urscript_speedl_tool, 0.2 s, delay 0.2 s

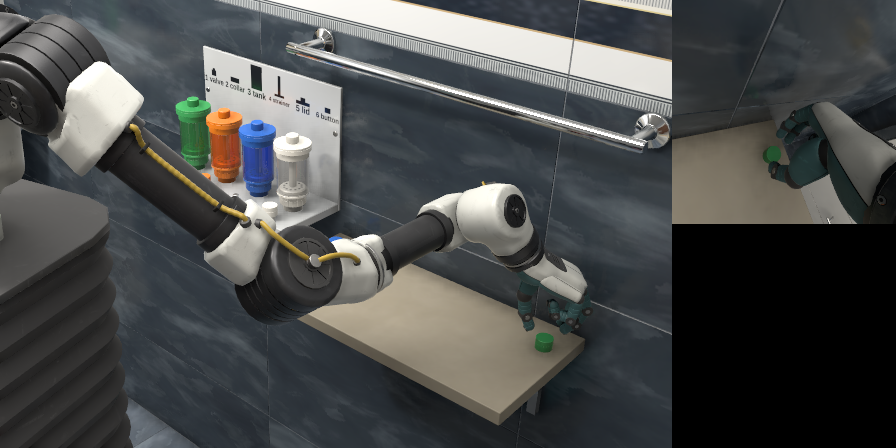R 317 715 1079, -1 100 9, 100 0 6, 35, tips 15 22 124, 24 72 125, 7 72 125, -10 40 66, -21 39 59. Base. Camera 760, 1 46 89, 100 -2 0

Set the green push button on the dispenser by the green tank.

speedl(in_tool([-0.001, 0.001, 0.024, 0.00, 0.00, 0.00]), a=5)
rq_move(163)
set_thumb([0.000, 0.000, 0.000])
set_index([0.000, 0.000, 0.000])
set_middle([0.000, 0.000, 0.000])
set_ring([0.000, 0.000, 0.000])
set_little([0.000, 0.000, 0.000])
set_base([0.000, 0.000, 0.00])
